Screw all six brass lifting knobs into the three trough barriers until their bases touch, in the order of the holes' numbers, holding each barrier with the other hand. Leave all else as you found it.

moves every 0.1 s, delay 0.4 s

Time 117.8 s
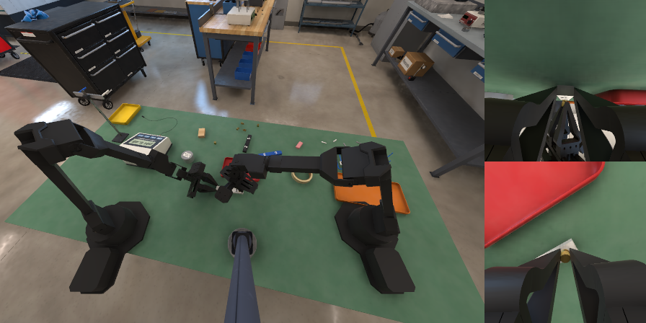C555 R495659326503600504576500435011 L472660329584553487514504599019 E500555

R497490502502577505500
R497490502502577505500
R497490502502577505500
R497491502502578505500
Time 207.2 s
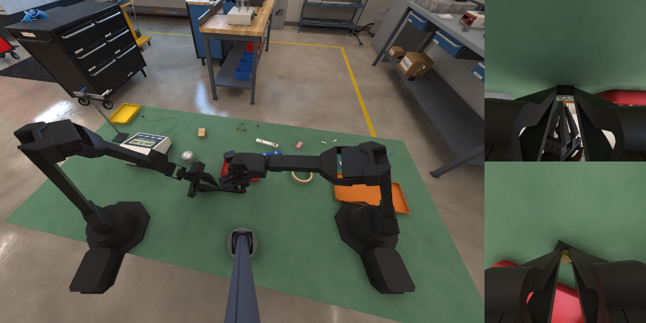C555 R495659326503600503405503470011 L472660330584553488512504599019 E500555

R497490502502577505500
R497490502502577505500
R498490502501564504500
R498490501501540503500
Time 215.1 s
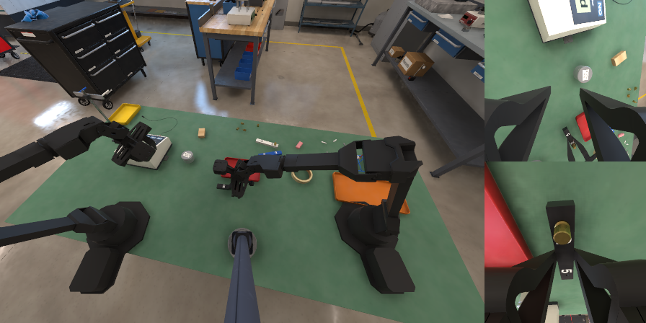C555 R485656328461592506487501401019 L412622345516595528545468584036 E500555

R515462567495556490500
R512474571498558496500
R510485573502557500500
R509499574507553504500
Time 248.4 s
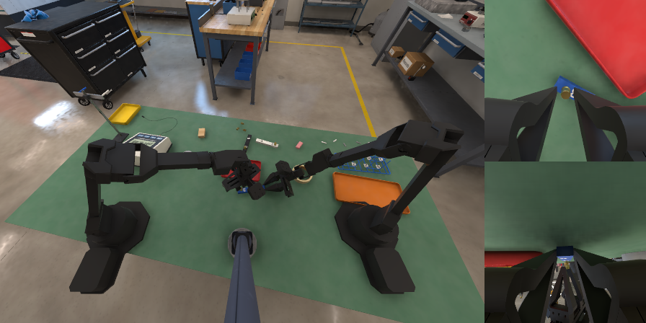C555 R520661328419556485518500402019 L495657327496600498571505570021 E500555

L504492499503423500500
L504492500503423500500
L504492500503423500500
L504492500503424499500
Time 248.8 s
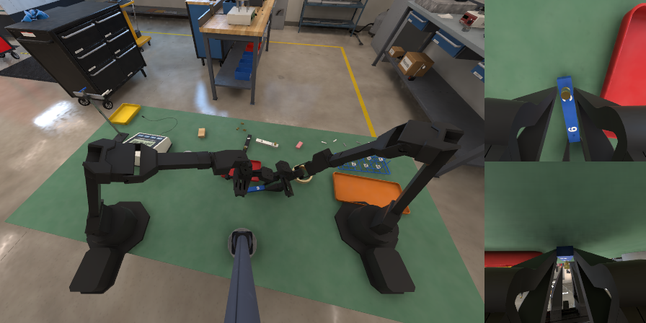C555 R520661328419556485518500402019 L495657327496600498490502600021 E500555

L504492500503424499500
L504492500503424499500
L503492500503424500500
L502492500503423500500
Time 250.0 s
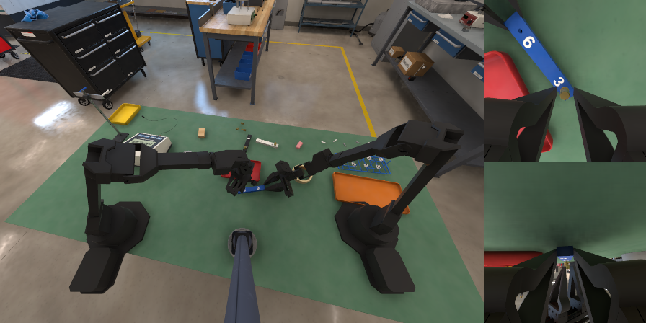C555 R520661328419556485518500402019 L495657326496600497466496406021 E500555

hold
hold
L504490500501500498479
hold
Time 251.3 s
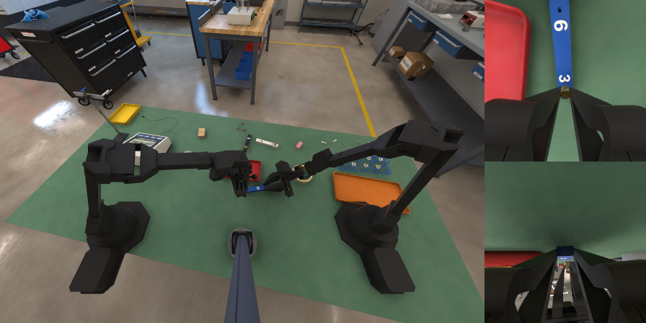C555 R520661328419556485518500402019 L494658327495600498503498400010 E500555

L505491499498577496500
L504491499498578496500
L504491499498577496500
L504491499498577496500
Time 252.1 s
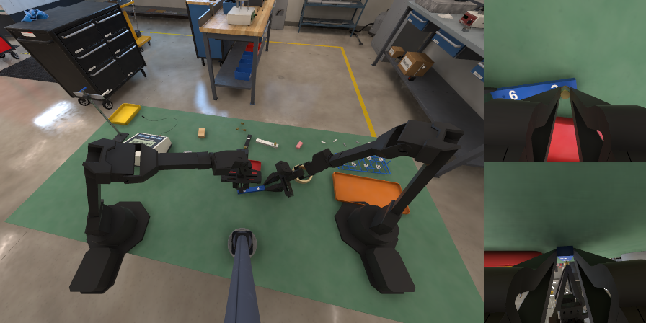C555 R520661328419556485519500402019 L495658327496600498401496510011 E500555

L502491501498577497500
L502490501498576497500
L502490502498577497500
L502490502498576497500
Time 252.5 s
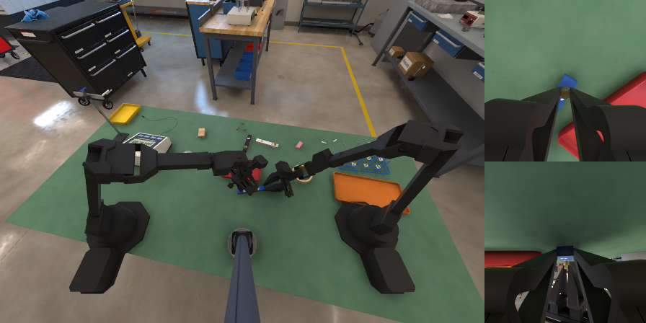C555 R520661328419556485519500402019 L495658326496600498446500584010 E500555

L502491502498576497500
L502491502499577497500
L503491503499577497500
L503491503499577496500
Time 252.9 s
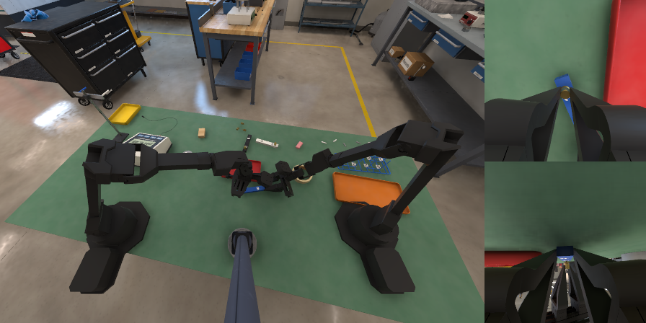C555 R520661328419556485519500402019 L495658326496600497532504595010 E500555

L503491503498577496500
L504491502498576496500
L504491502498576496500
L504491502498572496510
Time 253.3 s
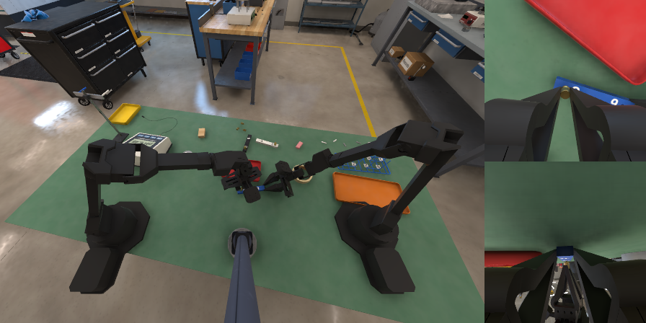C555 R520661328419556485518500402019 L495658326496600497594505534010 E500555

L505491502499552496500
L505491502500528496500
hold
L504491502501499497500
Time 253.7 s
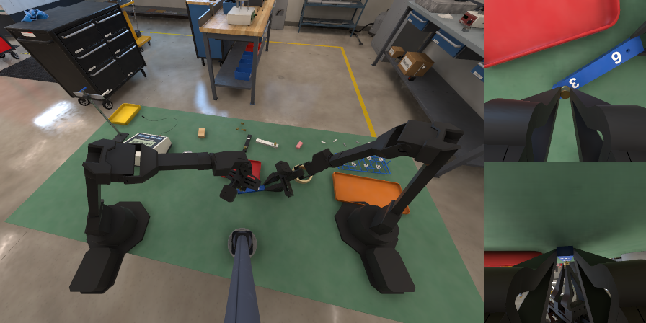C555 R520661328419556485518500402019 L494658326495600498585503448010 E500555

L504491501501476498500
L503491502502452499500
L503491502503433499500
L503491502503426500500
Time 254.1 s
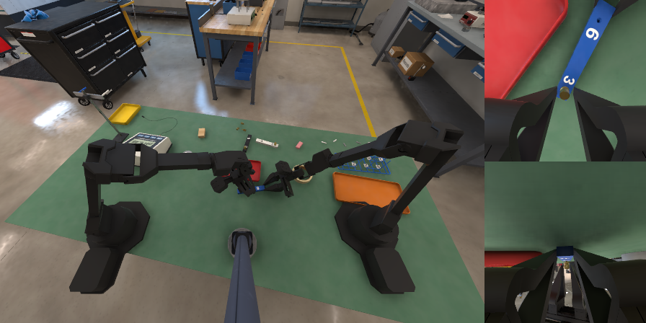C555 R520661328419556485518500402019 L495658326496600498554500416020 E500555

L503491502503424500500
L504491502503424500500
L505491502503423499500
L505491502504423499500
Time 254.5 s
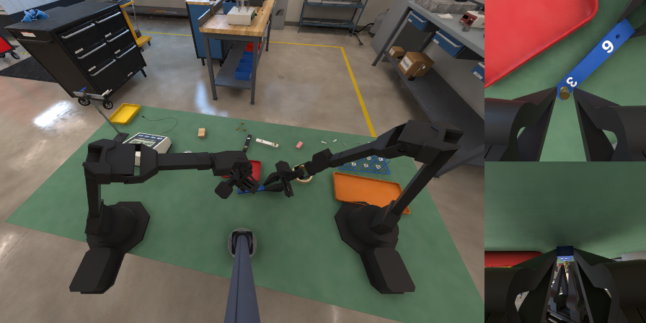C555 R520661328419556485518500402019 L495658326496600498584502446020 E500555

L505491502504423499500
L505491502503423499500
L505491502503423499500
L505491502503423499500
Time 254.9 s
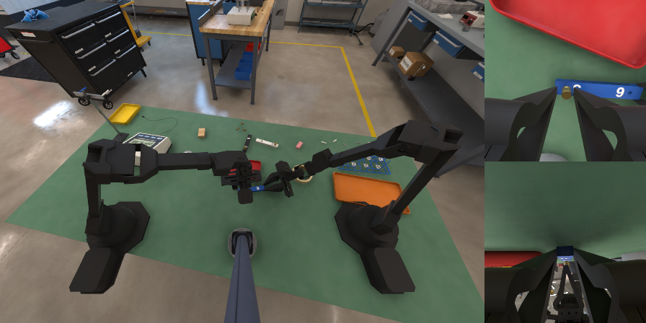C555 R520661328419556485518500402019 L494658326495600497595505531020 E500555

L505491502503423499500
L505491502503423499500
L505491502503423499500
L504491503503423499500
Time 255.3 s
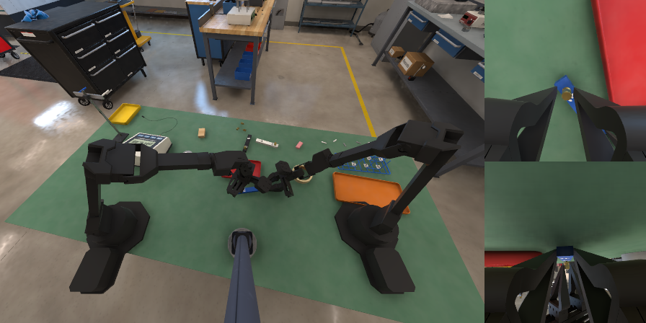C555 R520661328419556485518500402019 L494658326495600497534504594020 E500555

L504491503503423499500
L504491503503423500500
L503490503503422500500
L503490503503422500500
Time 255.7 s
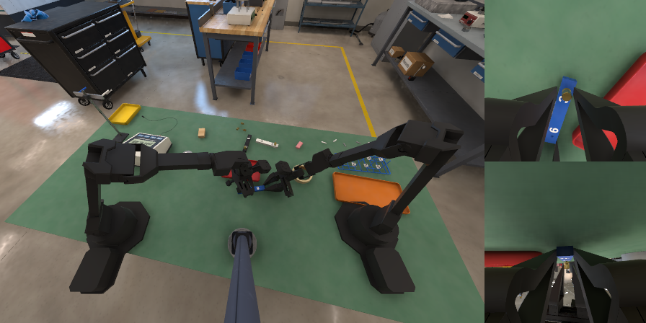C555 R520661328419556485518500402019 L495658326496600497448500586020 E500555

L504491503504422499500
L504491503504423499500
L504491503504423499500
L504491503503423499500
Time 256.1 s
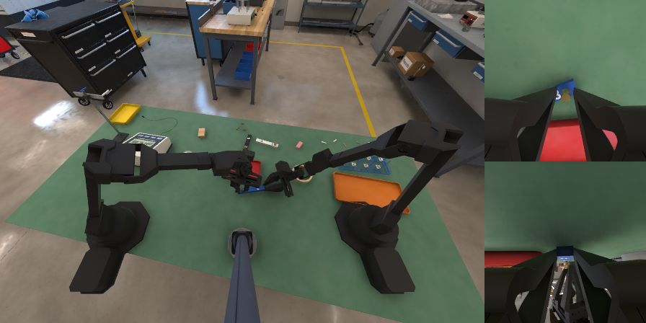C555 R520661328419556485518500402019 L495658326496600497401496514020 E500555

L503491502503423500500
L503491502503427500500
L503491502502448499500
L503491503502472498500
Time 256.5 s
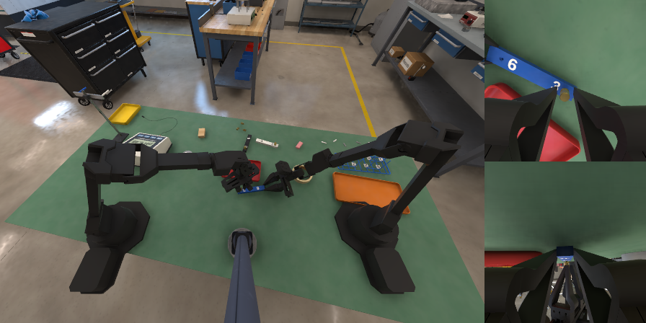C555 R520661328419556485518500402019 L495658326496600497428495431020 E500555

hold
hold
L503490502501499498479
L503490502501499498500
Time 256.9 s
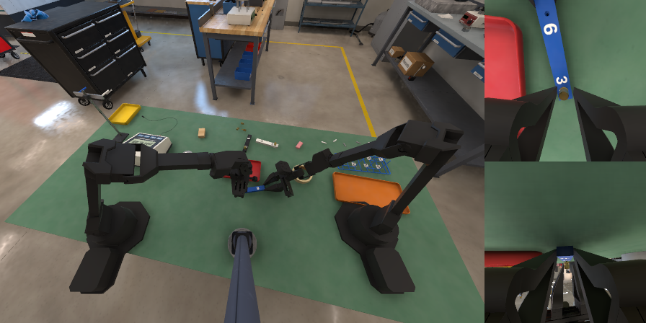C555 R520661328419556485518500402019 L495658326496600497502497400020 E500555

hold
hold
L503490501501504498500
L503491501500524497500
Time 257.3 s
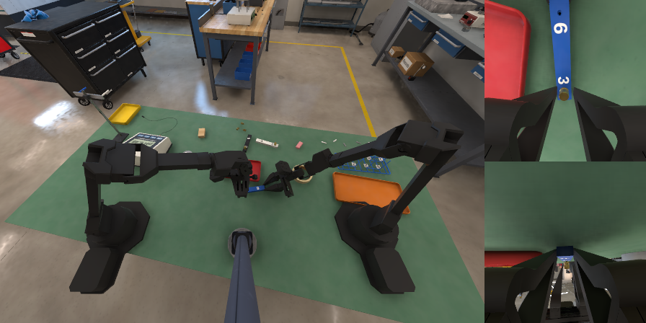C555 R520661328419556485518500402019 L495658326496600497510498401019 E500555

L503491501499549497500
L503491501498567496500
L503491502498574496500
L503491502498576496500
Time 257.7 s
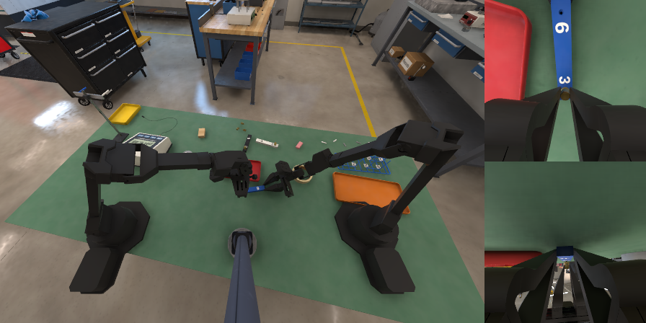C555 R520661328419556485519500402019 L495658326496600498510498401010 E500555

L504491502498576496500
L504491502498576496500
L504492502498577496500
L503492502498577496500
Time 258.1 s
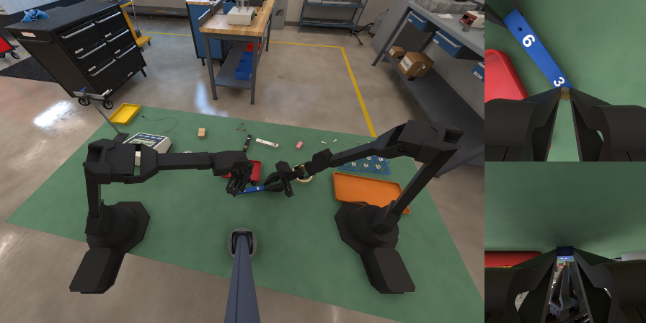C555 R520661328419556485519500402019 L495658326496600498447496415010 E500555

L503492501498576496500
L503492502498576496500
L504492502498577496500
L504492502498577496500
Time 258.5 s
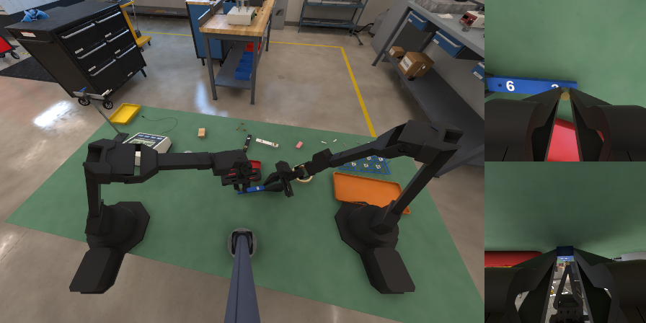C555 R520661328419556485519500402019 L495658326496600497401496488011 E500555

L504492502498577496500
L504491502498576496500
L504491502498576496500
L504491502498576496500
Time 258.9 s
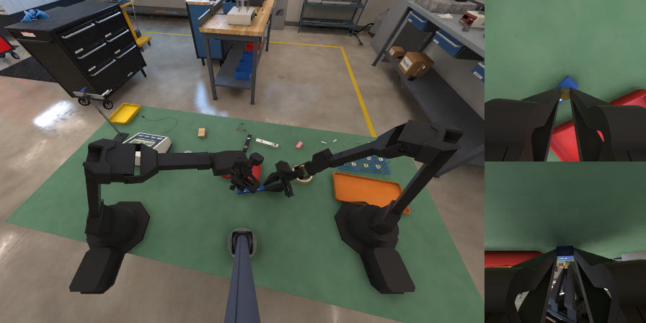C555 R520661328419556485519500402019 L495658326496600497429499570011 E500555

L504491502498577496500
L504491501498577496500
L504491501498577496500
L504491501498576496500
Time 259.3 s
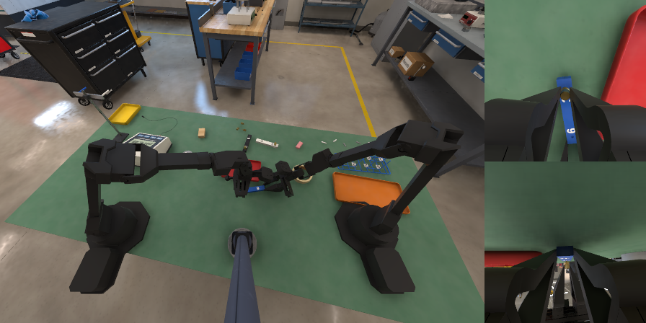C555 R520661328419556485519500402019 L495658326496600497510503599011 E500555

L504491501498577496500
L504491501498577496500
L504491501498577496500
L504492501499576496500
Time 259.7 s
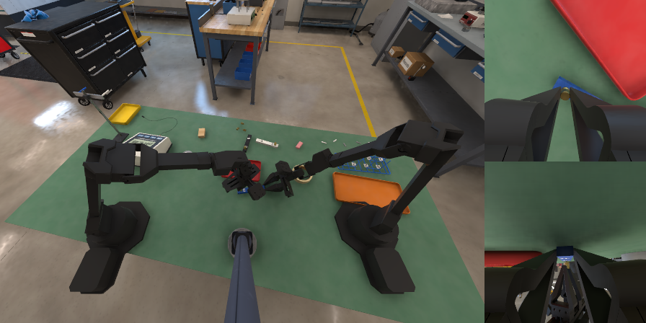C555 R520661328419556485519500402019 L495658326496600497584505554011 E500555

L504492501499573496510
L504492501499552497500
L503492501500529497500
hold
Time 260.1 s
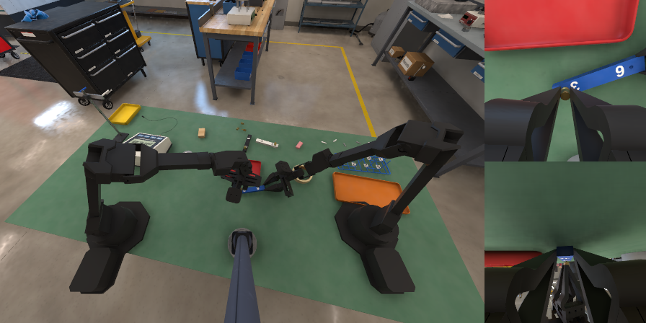C555 R520661328419556485519500402019 L495658326496600497595503468011 E500555

L503491501501499498500
L503491501501476499500
L503491501502451499500
L503492501503433499500
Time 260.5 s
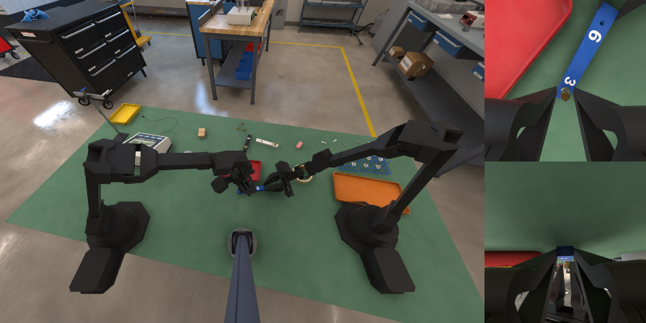C555 R520661328419556485519500402019 L495658326496600498556500417021 E500555

L504492501503426499500
L504492501503424500500
L503492501503424500500
L503492501503423500500
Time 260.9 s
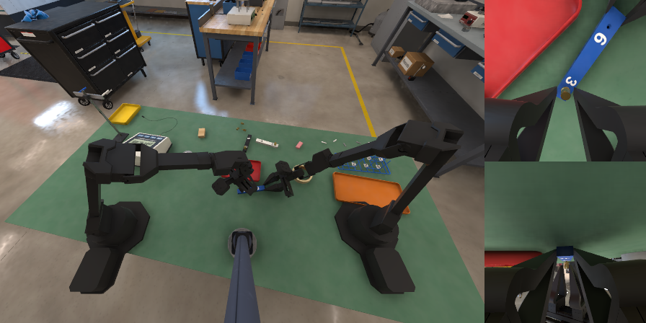C555 R520661328419556485519500402019 L495658326496600497571501430021 E500555

L504491501503422500500
L504491501503422500500
L504491501503423499500
L505491502503424499500
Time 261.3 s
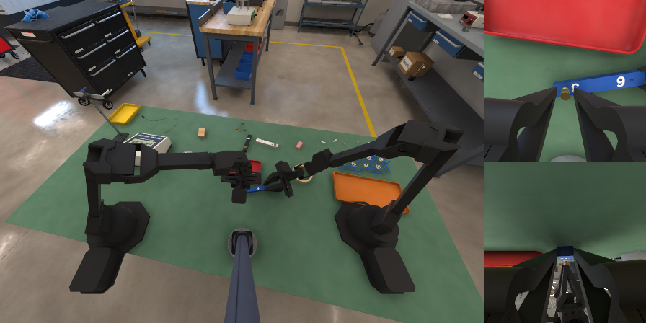C555 R520661328419556485519500402019 L494658326496600497599505509021 E500555

L505491502503424499500
L504491502503423499500
L504491502503422500500
L504491502503422500500
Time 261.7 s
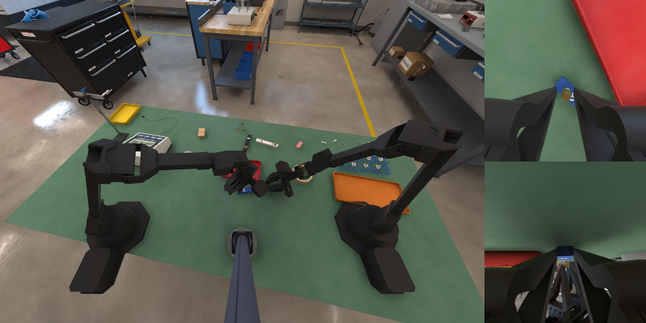C555 R520661328419556485519500402019 L494658326495600497554505584021 E500555

L504491502503423500500
L504491503504423499500
L505491503504423499500
L504491503504423499500
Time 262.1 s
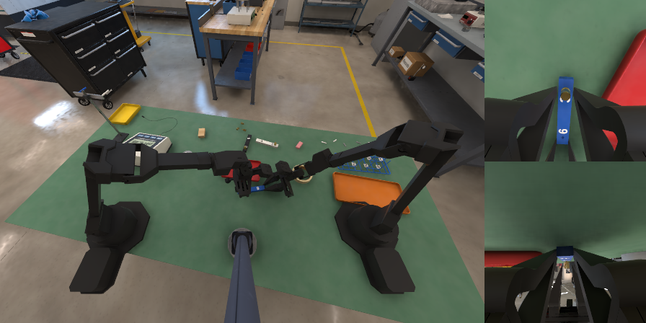C555 R520661328419556485519500402019 L494658326496600497469501595021 E500555

L504491502503423499500
L504491502503423499500
L503491502503423499500
L503491502503423500500
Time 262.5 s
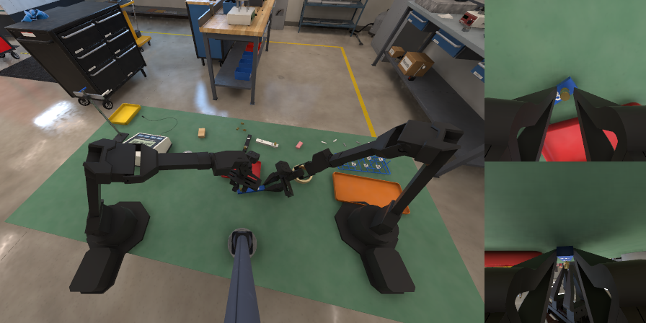C555 R520661328419556485519500402019 L495658326496600497406497535021 E500555

L503491502503423500500
L503491502503423500500
L503491502503427499500
L503491502503448499500
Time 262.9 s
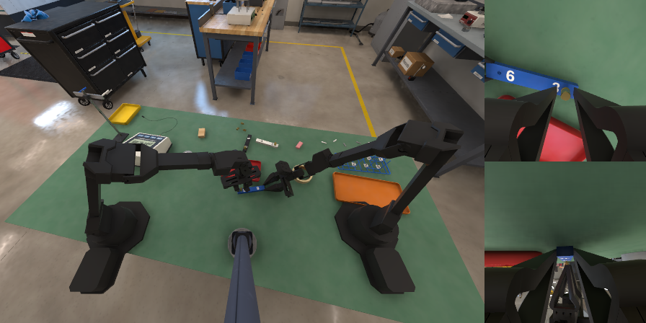C555 R520661328419556485519500402019 L495658326496600497414495448021 E500555

L503491502502471498500
L503491502
hold
L503491502501499498479
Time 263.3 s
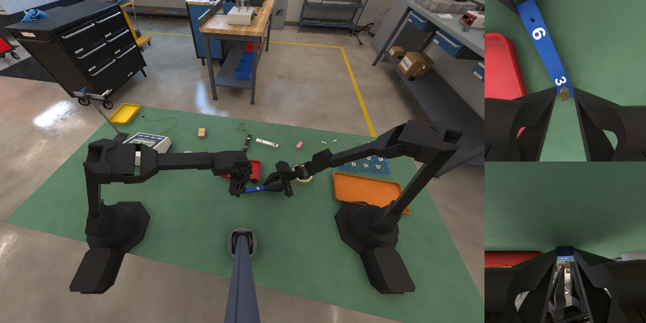C555 R520661328419556485519500402019 L495658326496600497486497401021 E500555

hold
hold
hold
L503491502501504498500
